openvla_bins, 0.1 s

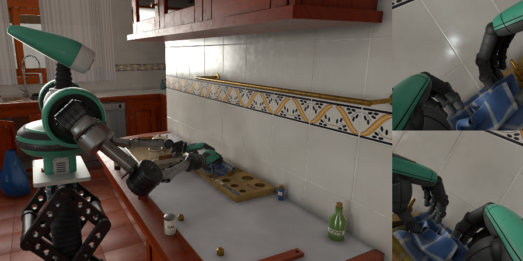R 76 166 1569, 31 59 74, 51 -77 39, 29, tips 15 24 124, 21 68 125, 4 68 126, -13 67 122, -28 70 109. L 70 152 1650, 66 75 9, -75 65 14, 28, tips 15 -24 125, 21 -67 125, 4 -68 125, -13 -68 122, -28 -70 109. Base. Camera 591, -1 -97 -23

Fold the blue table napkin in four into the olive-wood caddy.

128 128 128 128 128 128 69 128 129 128 128 128 128 128 128 128 128 128 128 128 128 128 128 128 128 128 128 128 69 128 127 128 128 128 128 128 129 128 128 128 128 128 128 128 128 128 128
